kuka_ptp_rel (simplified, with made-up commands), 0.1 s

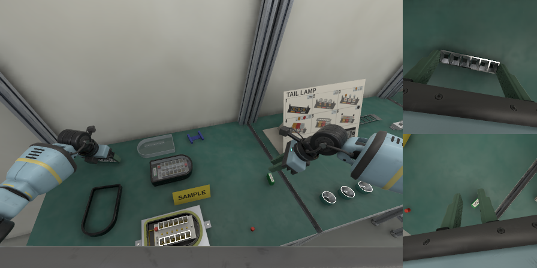R joints 67 60 -73 102 -99 57 -24, 467 -266 118, 20 38 -90, 88 -47 0, 27. L joints 49 40 -39 65 -130 66 6, 564 423 20, 31 -2 -95, -7 -100 0, 96. Torso joints 504. Base. Head 0 46. Camera 112 0 650, 70 0 -72, 0 -100 0

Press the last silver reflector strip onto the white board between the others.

L: PTP_REL {A1 0.25, A2 0.79, A3 0.17, A4 1.67, A5 0.26, A6 1.30, A7 0.71}
L: GRIP(86.1)
